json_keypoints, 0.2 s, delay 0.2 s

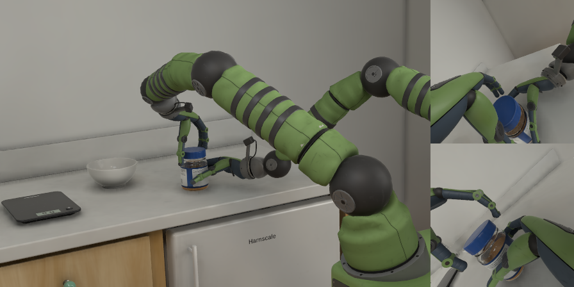R 801 250 37, 29 92 -25, 95 -30 0, 80, tips 14 -6 146, 23 88 144, 6 89 144. L 806 248 106, 10 -13 -99, -53 83 -17, 104, tips 15 19 143, 23 -100 143, 6 -101 144. Camera -1008 1093 566, 87 -44 -21, -46 -89 -5
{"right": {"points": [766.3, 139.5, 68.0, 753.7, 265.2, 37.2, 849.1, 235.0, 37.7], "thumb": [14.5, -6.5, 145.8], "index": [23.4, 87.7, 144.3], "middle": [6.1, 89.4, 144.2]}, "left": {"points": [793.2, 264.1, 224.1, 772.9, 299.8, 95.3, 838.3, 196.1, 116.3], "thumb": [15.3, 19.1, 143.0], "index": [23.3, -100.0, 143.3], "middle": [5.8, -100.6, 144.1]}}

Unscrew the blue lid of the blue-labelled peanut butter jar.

{"right": {"points": [766.7, 139.6, 67.7, 761.1, 263.1, 37.0, 842.2, 237.5, 37.1], "thumb": [15.9, 20.9, 149.5], "index": [21.6, 62.0, 140.3], "middle": [5.4, 75.3, 141.0]}, "left": {"points": [800.3, 270.6, 222.8, 788.6, 309.6, 94.0, 824.9, 192.5, 115.2], "thumb": [15.1, 19.7, 142.9], "index": [23.4, -100.6, 143.7], "middle": [5.8, -100.8, 144.1]}}
